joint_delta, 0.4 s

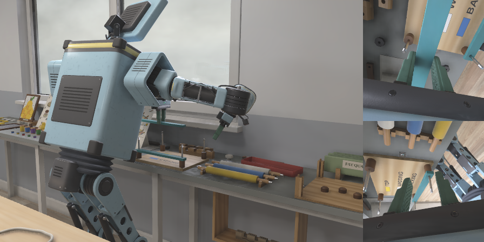R joints 65 75 -52 106 108 -86 -89, 378 -352 934, -21 46 -86, -90 -43 -1, 40. L joints 116 18 -103 95 -85 78 -16, 472 44 951, -1 1 -100, -100 2 1, 27. Torso joints 458. Base. Camera -1097 -1169 1274, 81 56 -16, 57 -82 1

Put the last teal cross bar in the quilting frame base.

R500500500501500500501500 L461318517273506511458473 B500500500
